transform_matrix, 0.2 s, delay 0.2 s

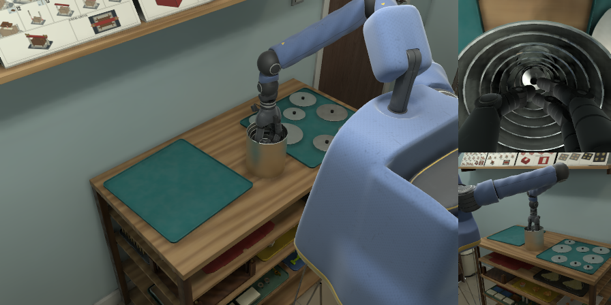R 658 -163 954, -7 0 -100, 6 -100 -1, 0, tips 0 -10 174, 15 13 178, -15 6 177. Base. Camera -423 816 2081, 63 -46 -63, -59 -80 -1
matrix: 0.996 0.061 -0.071 0.658 0.062 -0.998 0.002 -0.163 -0.070 -0.006 -0.998 0.954; gripper: 0.000; thumb: 0.000 -0.010 0.174; index: 0.015 0.013 0.178; middle: -0.015 0.006 0.177
base: 0.000 0.000 0.000

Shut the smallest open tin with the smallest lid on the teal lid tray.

matrix: 0.996 0.061 -0.071 0.658 0.062 -0.998 0.001 -0.164 -0.071 -0.006 -0.997 0.969; thumb: 0.000 -0.008 0.174
